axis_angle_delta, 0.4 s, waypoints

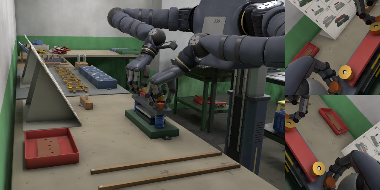R 398 -61 110, 2 3 -100, 95 32 3, 16, tips 15 32 124, 23 63 125, 6 62 125, -10 43 56, -22 41 51. L 420 136 104, 1 -4 -100, -85 52 -3, 16, tips 15 -32 124, 24 -63 124, 6 -62 124, -10 -43 56, -22 -42 50. Base. Camera 917 945 352, -46 -86 -23, -89 46 3

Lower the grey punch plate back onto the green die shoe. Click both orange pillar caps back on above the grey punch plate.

right position: 0.0 0.0 -0.2; rotation: -0.09 0.92 0.39 0.1; gripper: 0.1; thumb: 0.2 1.9 -0.6; index: -0.2 -1.0 -0.3; middle: 0.0 -1.0 -0.4; ring: 0.0 0.0 0.0; little: 0.0 0.0 0.0
left position: 0.0 0.0 -0.5; rotation: 0.36 0.92 0.17 0.4; gripper: 0.1; thumb: 0.0 -0.5 -0.1; index: 0.0 0.2 0.0; middle: 0.0 0.2 -0.1; ring: 0.0 0.0 0.0; little: 0.0 0.0 0.0
base: 0.0 0.0 0.0
